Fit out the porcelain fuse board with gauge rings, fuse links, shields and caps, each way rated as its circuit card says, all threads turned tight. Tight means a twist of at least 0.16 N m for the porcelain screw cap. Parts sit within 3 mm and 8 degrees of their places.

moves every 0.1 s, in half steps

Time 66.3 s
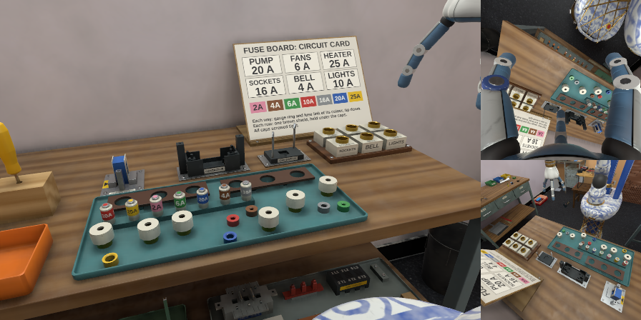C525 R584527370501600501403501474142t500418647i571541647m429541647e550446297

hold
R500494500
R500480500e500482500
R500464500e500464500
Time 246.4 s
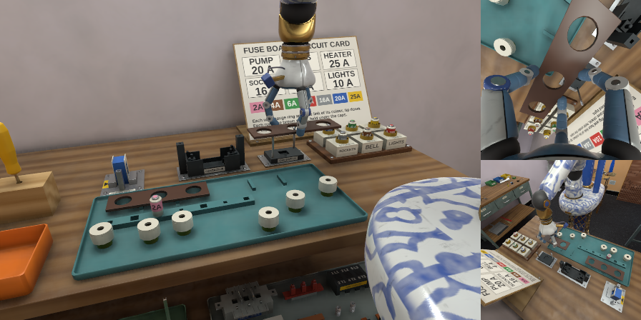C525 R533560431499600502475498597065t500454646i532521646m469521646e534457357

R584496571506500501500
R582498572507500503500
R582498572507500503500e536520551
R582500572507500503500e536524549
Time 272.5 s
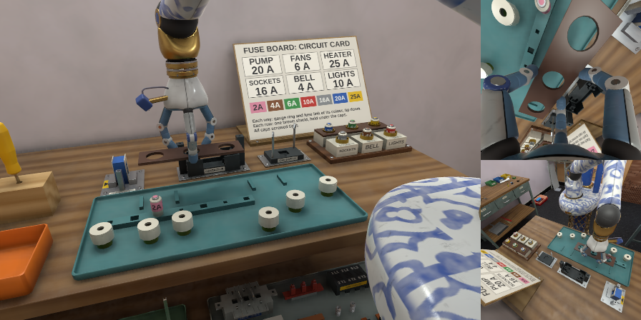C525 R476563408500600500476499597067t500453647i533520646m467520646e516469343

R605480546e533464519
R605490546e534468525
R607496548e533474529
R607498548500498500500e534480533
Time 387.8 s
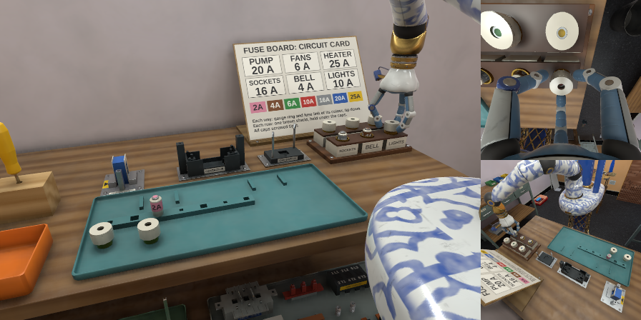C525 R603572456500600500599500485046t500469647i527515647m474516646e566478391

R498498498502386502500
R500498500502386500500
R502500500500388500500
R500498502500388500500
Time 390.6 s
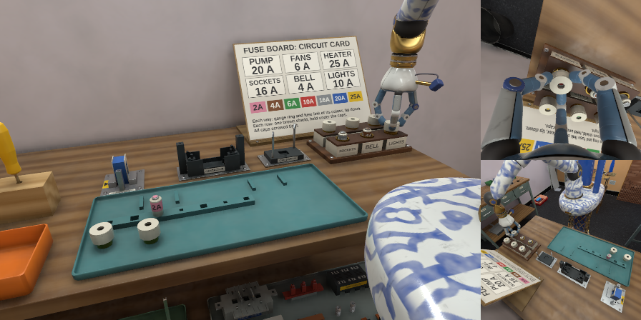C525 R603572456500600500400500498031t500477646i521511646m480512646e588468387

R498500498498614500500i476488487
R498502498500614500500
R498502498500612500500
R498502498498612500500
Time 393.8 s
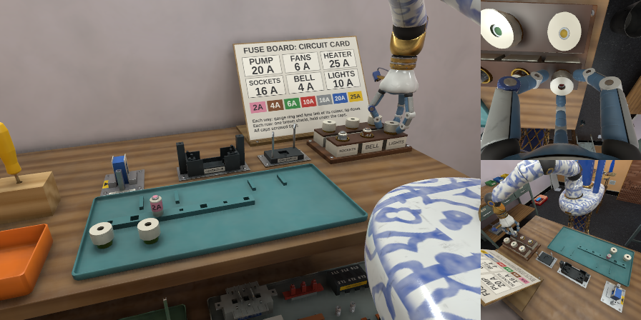C525 R603573456500600500599500487045t500470647i527515647m474515647e566479391

R500498500502388500500
R500498500502388502500e518486498
R500500500500386502500
R500500500500386502500
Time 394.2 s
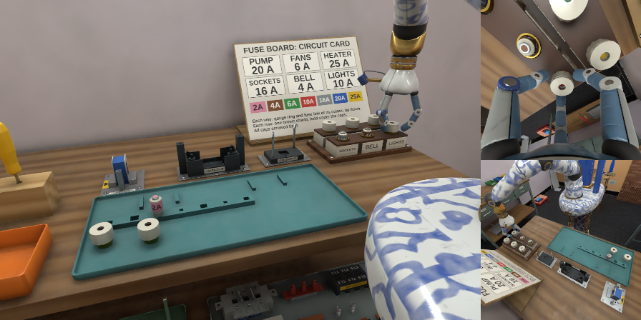C525 R603573456500600500577500563045t500470647i527515647m473515647e570475390

R500498500502386500500
R500498500502386500500
R500498500502388500500
R500498502500388502500
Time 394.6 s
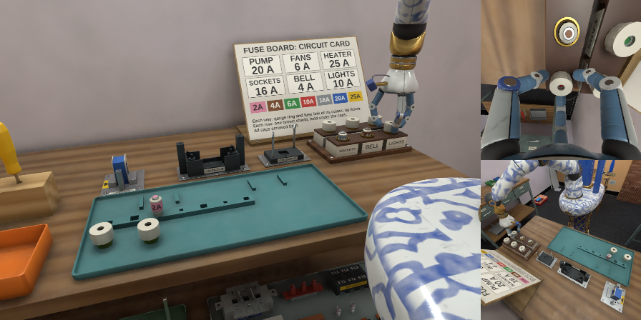C525 R603573456500600500506500600045t500470647i527515647m473515647e575472389

R500498500500386502500e524490497
R500498500502386500500
R500498500502386500500
R502498500502388500500
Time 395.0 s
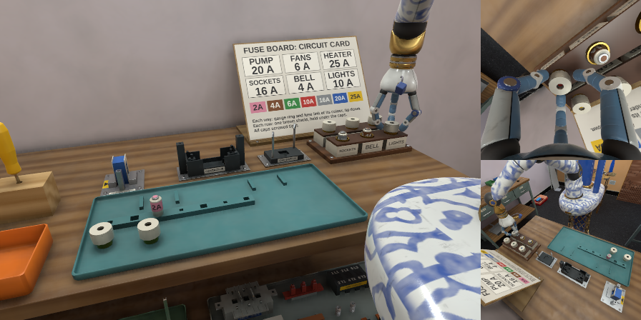C525 R603573456500600500431500573045t500470647i527515647m473515647e580470388

R502500500500386500500
R500500500500386500500
R500498500500388500500
R500498500502388500500e524494497
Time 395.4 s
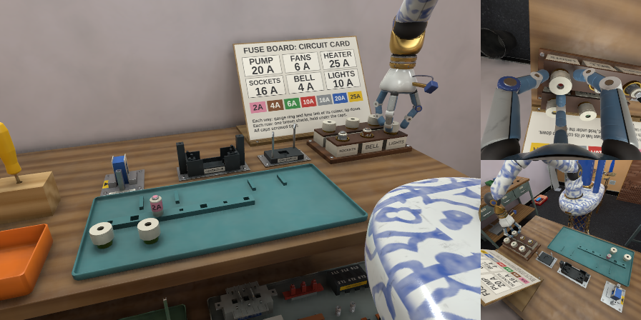C525 R603573456500600500400500499045t500470647i527515647m473515647e587468388

R500498500502386500500t500505500i495497500m505497500
R500498500500388500500
R500498500500412500500t500505500
R500500500500456502500t500505500i495497500m505497500
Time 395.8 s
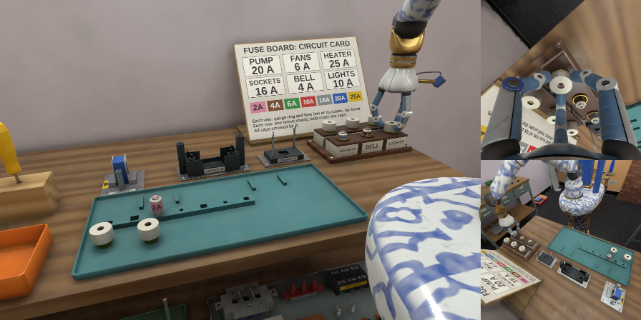C525 R603573456500600500424500435036t500474647i523513647m477513647e592468387

Rt500501500i499499500m501499500
R500500500500500500500t500510496i488493494m512494494
Rt500518491i477486487m523487487
R500500500500522500500t500525487i470482480m531483480
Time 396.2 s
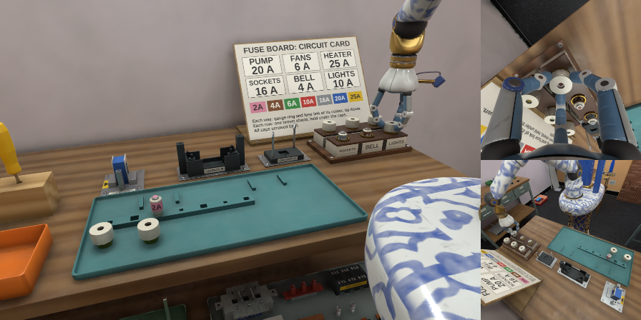C525 R603573456500600500424500435032t500476646i521512646m479512646e593468387

R500500500500564500500m529484482
R500500498500594500500
R500500498498606500500i470484481m527483482e466504504
R500500498498606500500i470485481
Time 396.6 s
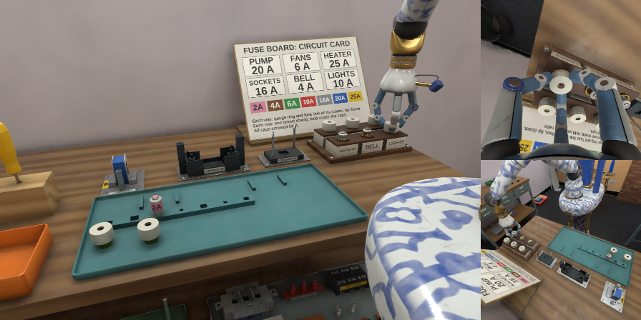C525 R603573457500600500400500496031t500477646i521511646m481512646e588468387

R500500498498608500500
R500500498498608500500
R498502498498608500500
R498502498498606500500
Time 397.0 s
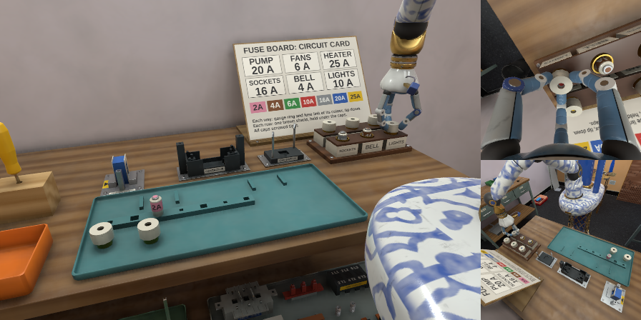C525 R604573457500600500426500567031t500477646i521511646m481512646e583469388

R498502498498606500500m526482482
R498502498498606498500e466510504
R498502498498606498500
R498502498498606500500
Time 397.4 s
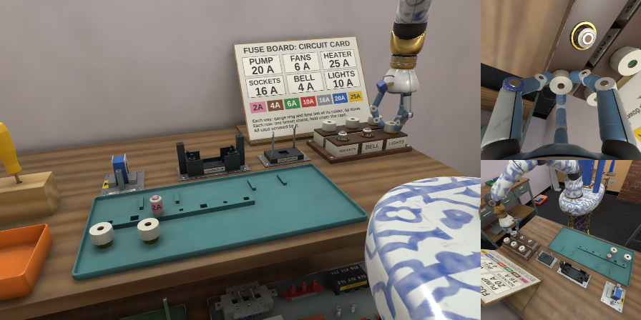C525 R604573457500600500493500600031t500477646i521511646m480512646e577471389

R498502498498606500500
R498504498498608500500
R498504498498608500500
R498504498498608500500e470518503
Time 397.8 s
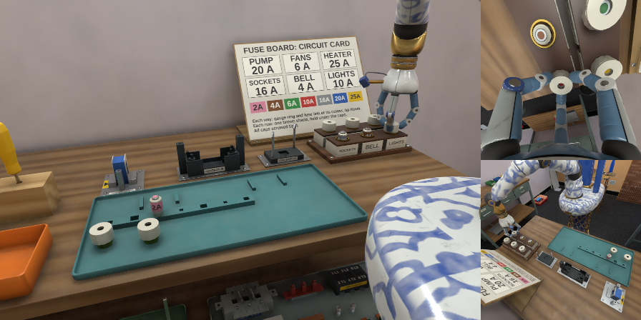C525 R604573456500600500565500576031t500477646i521511646m480512646e573474390

R498504498498606498500
R498504498498606498500
R498504498498606500500
R498504498498606500500
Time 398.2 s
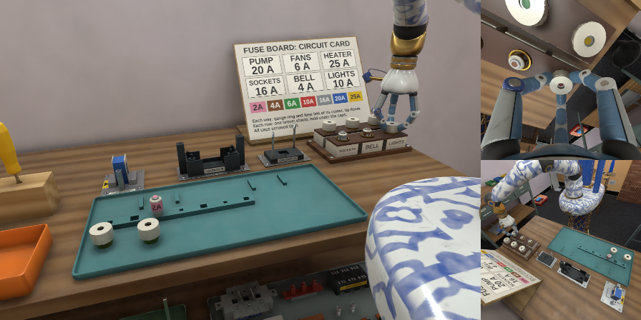C525 R604573457500600500600500510031t500477646i521511646m481512646e568477391

R498504498498608500500
R498506498498608500500e478522503
R498506498498606500500
R498506498498602498500i470486482m525481483
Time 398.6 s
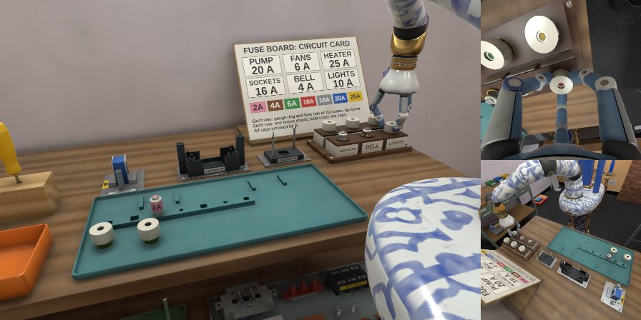C525 R603573456500600501578500438031t500477646i523510646m482514645e564481391

R500506498498592500500
R500506500498568500500i467489482m522478484
R500504500498536500500
R502504500i465493482m519476485
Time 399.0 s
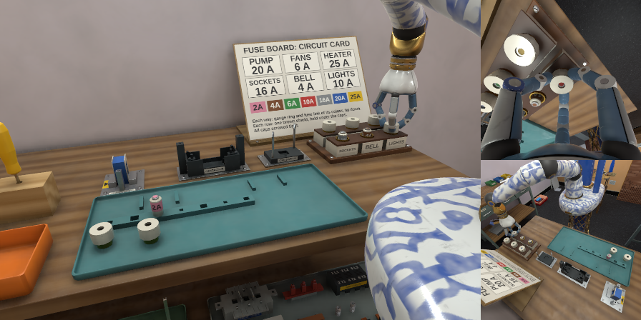C525 R603573456500600501549500413031t500477645i525506646m485515645e562482391

Rt501522489m517474485
Ri463495481
R502504500498514500500
R502504500498538500500t501523489i463496481m516473484
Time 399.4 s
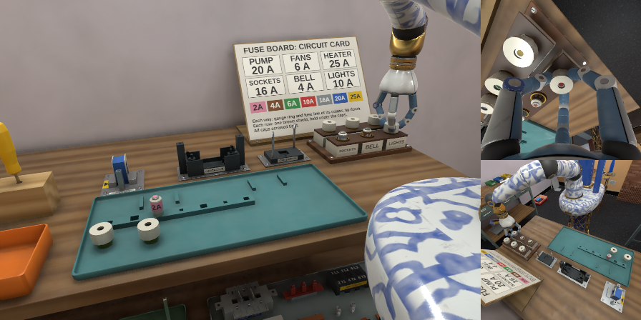C525 R603573457500600500543500410030t500477646i524506645m485516645e562483391

R502504500498544500500t501523489i462497481m516471484
hold
Rt501523489i461501481m513467484
R503504497500506500500t501523488i460502480m512465483
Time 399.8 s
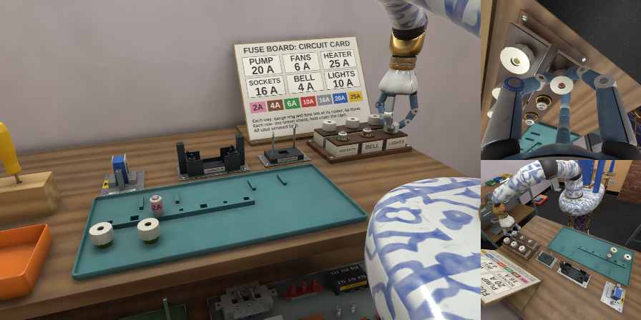C525 R603573457500600500530500405031t500477646i525504645m487518645e561483391

Rt501523489i460503481m512464483
Rt501523488i461505482m513464482
Rt501512495i479500492m510481492
R497502497t500501500i501500500m502500500
Rt500499500i502501500m501500500
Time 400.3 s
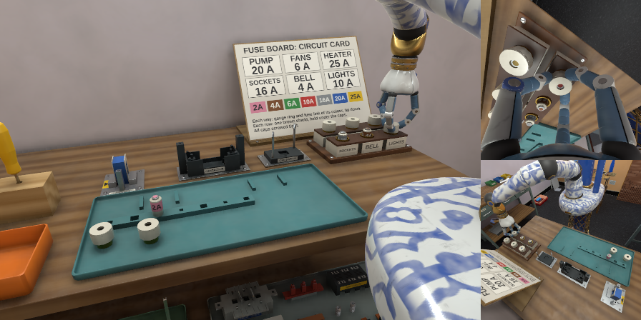C525 R604573457500600501529501404032t500476646i523503645m485518645e562483391

Rt500499500i502502500m499500500
Rt500499499i501503500m498500500
Rt500498500i501503500m497500500
Rt500497500i502504500m496501500
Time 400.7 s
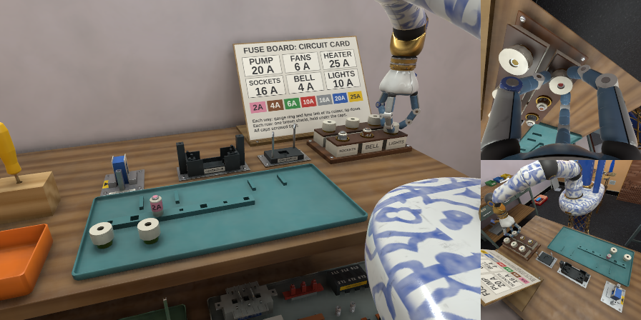C525 R603573456500600501528500404037t500473646i527505645m484519645e561483391

Rt500497500
R500486498500496500500m498501500
R500462498500490500500t500499500i499503501m496499501e497486495
R483446487500472500500t500498500i500506501m493498501
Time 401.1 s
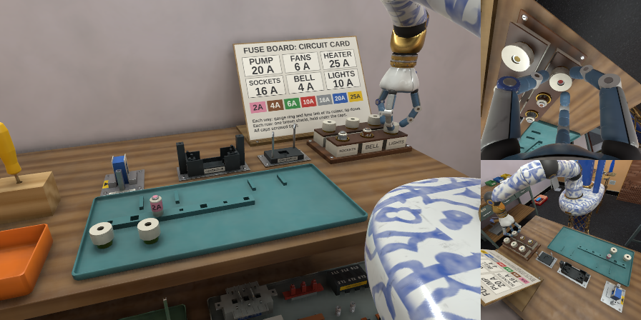C525 R603570456500600500531500405042t500470646i528508645m481520645e561482391

R455442473500452500500i500506501m493497501
R429454457500442500500t500498501i500505501m494498501
R413474444500446500500i500504501
R404490438498448500500m498499500
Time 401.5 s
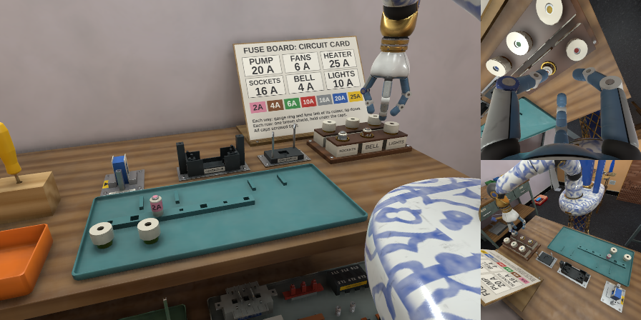C525 R590561448500600501562501422047t500468647i528514646m474517647e552470381

R400498437498448500500e441460439
R400500438498446500500
R402500438498448500500
R402500438498448500500
